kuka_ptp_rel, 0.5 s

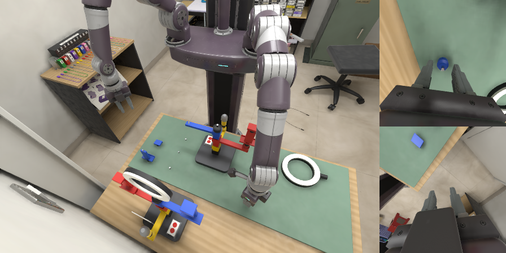R joints 18 39 10 109 0 22 -68, 419 -304 197, -1 0 -100, 77 -64 -1, 33. L joints 15 79 6 59 0 36 56, 550 320 46, 0 0 -100, -95 32 0, 44. Torso joints 837. Base. Camera 806 265 765, -53 -33 -78, -41 90 -11

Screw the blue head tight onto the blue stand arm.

L: PTP_REL {A1 -0.20, A2 3.72, A3 -0.39, A4 -3.30, A5 -0.73, A6 -0.05, A7 0.81}
L: GRIP(3.8)
